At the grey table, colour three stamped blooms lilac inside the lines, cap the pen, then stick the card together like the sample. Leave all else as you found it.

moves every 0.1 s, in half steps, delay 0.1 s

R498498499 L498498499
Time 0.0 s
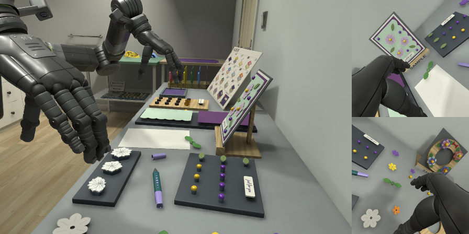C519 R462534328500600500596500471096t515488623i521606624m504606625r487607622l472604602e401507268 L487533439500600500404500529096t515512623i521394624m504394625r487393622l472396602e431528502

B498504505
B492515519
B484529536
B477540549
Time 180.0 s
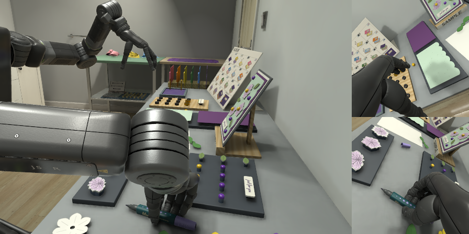C519 R493576345488599509530495595011t516534624i521560625m504559625r487557622l473557609e419522311 L464533496500600500400500507096t515512623i521394624m504394625r487393622l472396602e395528546

Rt499509497i500493498
Rt500511497i500492498r500499500
Ri500493498m500498499
Rt499511497
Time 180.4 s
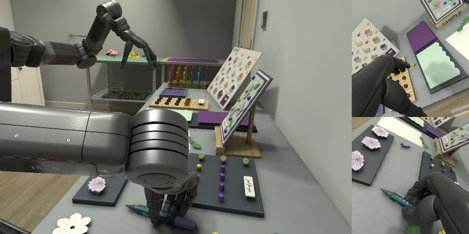C519 R493576345488599510530494595011t516533624i521559625m504559625r487558622l472556609e419522311 L464533496500600500400500507096t515512623i521394624m504394625r487393622l472396602e395528546

Rt499509497i500494498m500499499r500498499
R496498498t499508498i500495499
R496492498498500499500m500499500
R494480499497500496500t499506498
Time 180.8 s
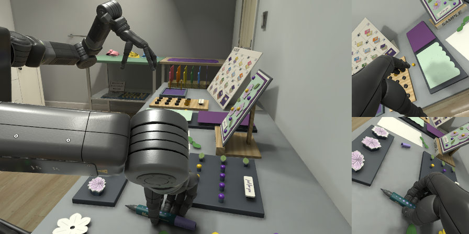C519 R493576345488599509530495595011t516533624i521559626m504559625r487558622l472556609e419521311 L464533496500600500400500507096t515512623i521394624m504394625r487393622l472396602e395528546

R490468502495500493500t499505498i499496498m500499500r501499500
R482458509491498486500t498504499i499497499
R476452517490498481500m501500500
R474456536489498478500t499506499i500497499e467466465
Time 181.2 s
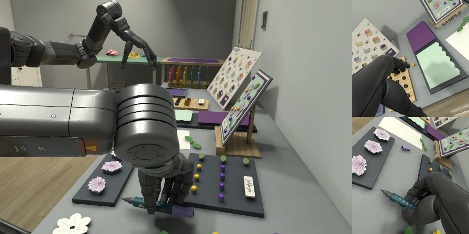C519 R490568347498600502529498596012t515532624i521559625m504559625r488558622l472556609e413516304 L464533496500600500400500507096t515512623i521394624m504394625r487393622l472396602e395528546

R476466555490500479500t500507498e474468475
R476476573493500478500t500506498e483476485
R477480583493500478500m499500500e488480492
R479482588493500478500t499505499e497478501
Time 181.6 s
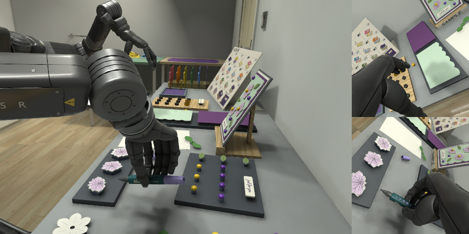C519 R487563359512599497529499596012t515533624i521559625m505560625r488558622l472556609e409511300 L464533496500600500400500507096t515512623i521394624m504394625r487393622l472396602e395528546

R478482590495500479500t499506499i500496499m500499500r500498499e506474510
R478482590495500479500t500507499e513470518
R476484589495500479500t500508498i500495499m500498499e516466522
R479486588495500479500t500507498i500496499
